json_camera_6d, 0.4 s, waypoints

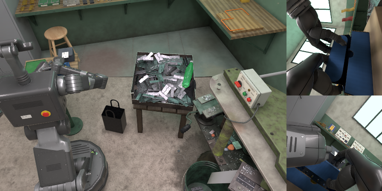R -647 -228 1707, -10 27 96, -24 -94 24, 42, tips 15 18 124, 23 75 125, 6 75 125, -10 40 66, -21 39 59. L -737 -225 1718, -16 -31 94, -71 70 11, 52, tips 15 -14 125, 24 -80 125, 6 -80 125, -10 -40 66, -22 -39 59. Base. Camera 2017, -2 -67 -74
{"right": {"position": [-0.647, -0.228, 1.707], "rotation": [-0.965, 0.206, -0.161, -0.241, -0.939, 0.244], "gripper": 0.042, "thumb": [0.015, 0.018, 0.124], "index": [0.023, 0.075, 0.125], "middle": [0.006, 0.075, 0.125], "ring": [-0.010, 0.040, 0.066], "little": [-0.021, 0.039, 0.059]}, "left": {"position": [-0.737, -0.225, 1.718], "rotation": [0.690, 0.644, 0.330, -0.706, 0.700, 0.109], "gripper": 0.052, "thumb": [0.015, -0.014, 0.125], "index": [0.024, -0.080, 0.125], "middle": [0.006, -0.080, 0.125], "ring": [-0.010, -0.040, 0.066], "little": [-0.022, -0.039, 0.059]}, "base": [0.000, 0.000, 0.000]}

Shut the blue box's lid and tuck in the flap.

{"right": {"position": [-0.646, -0.219, 1.715], "rotation": [-0.965, 0.210, -0.158, -0.251, -0.913, 0.321], "gripper": 0.042, "thumb": [0.015, 0.018, 0.124], "index": [0.023, 0.075, 0.125], "middle": [0.006, 0.076, 0.125], "ring": [-0.010, 0.040, 0.067], "little": [-0.021, 0.039, 0.059]}, "left": {"position": [-0.738, -0.222, 1.722], "rotation": [0.692, 0.645, 0.325, -0.703, 0.704, 0.102], "gripper": 0.059, "thumb": [0.020, -0.006, 0.125], "index": [0.024, -0.080, 0.125], "middle": [0.006, -0.080, 0.125], "ring": [-0.010, -0.040, 0.065], "little": [-0.021, -0.039, 0.059]}, "base": [0.000, 0.000, 0.000]}
